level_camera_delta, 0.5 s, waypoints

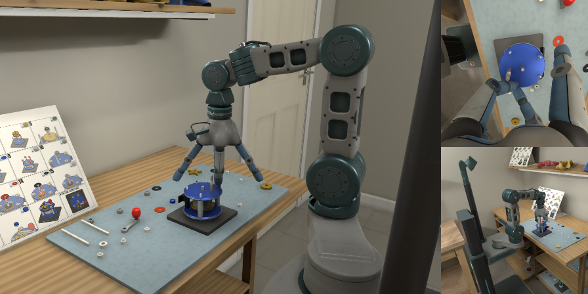R 4 394 910, 0 100 0, -5 0 100, 0, tips 0 -8 157, 105 0 153, 0 8 158, -105 0 153. Base. Camera 507, 1 32 95, 100 -2 0

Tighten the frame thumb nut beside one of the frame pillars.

R500501500500398500511t500494500i519500485m500508500r482500486 B500500500
